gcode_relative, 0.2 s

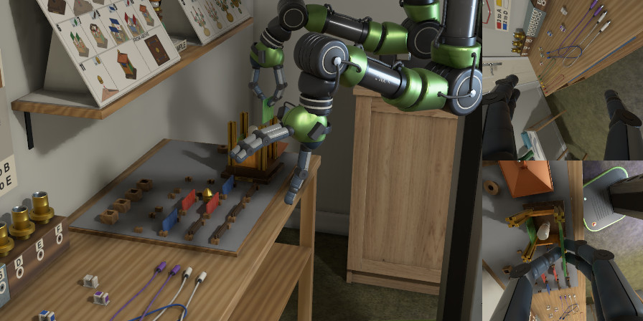R 414 -204 222, -3 12 -99, -92 39 8, 0, tips 0 -8 145, 12 8 147, -12 8 147. L 461 419 272, 65 29 -71, -65 -29 -71, 126, tips 0 75 145, 12 -74 147, -12 -74 147. Base. Camera 544 1641 790, -3 -93 -37, -100 3 0

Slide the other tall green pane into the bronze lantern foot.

T1 G91 G1 X-0.3 Y-0.5 Z-4.1 A-0.7 B0.4 C0.0 S0.0
